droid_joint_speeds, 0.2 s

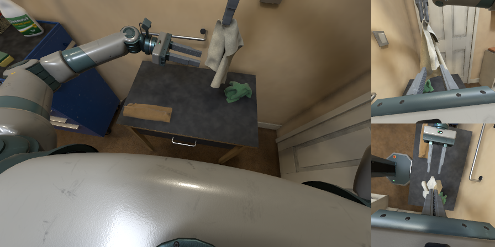R joints 105 22 -79 95 106 -100 -14, 581 -43 1230, 1 9 -100, 100 0 1, 3. L joints 59 47 -69 104 140 -40 -74, 577 33 1084, -1 -98 -18, -100 1 0, 42. Torso joints 769. Base. Camera 116 10 1471, 41 6 -91, 15 -99 0

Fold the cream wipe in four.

[0.00, 0.00, 0.00, 0.00, 0.00, 0.00, 0.00, 0.97, 0.00, -0.03, -0.01, 0.00, -0.04, 0.02, 0.03, 0.67, 0.000, 0.000, 0.000, 0.00]
